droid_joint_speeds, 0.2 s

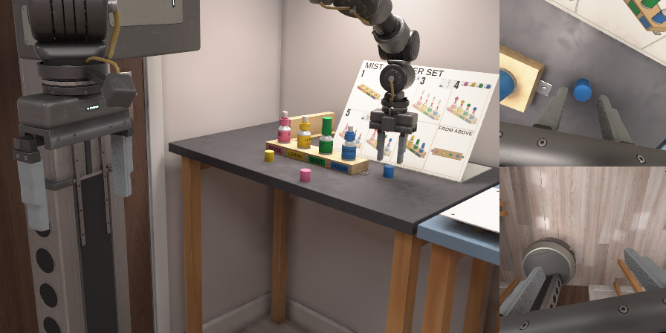R joints -48 125 24 114 -54 9 139, 431 -463 231, 0 0 -100, 0 -100 0, 110. L joints 86 7 125 79 55 2 -90, 486 519 53, 0 0 -100, 100 -4 0, 42. Torso joints 878. Base. Camera 880 -860 447, -49 82 -29, 86 51 1

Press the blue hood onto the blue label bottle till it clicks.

[0.00, 0.00, 0.00, 0.00, 0.00, 0.00, 0.00, 0.00, -0.09, 0.02, 0.05, -0.10, -0.05, -0.03, 0.06, 0.62, -0.001, 0.000, 0.000, 0.00]
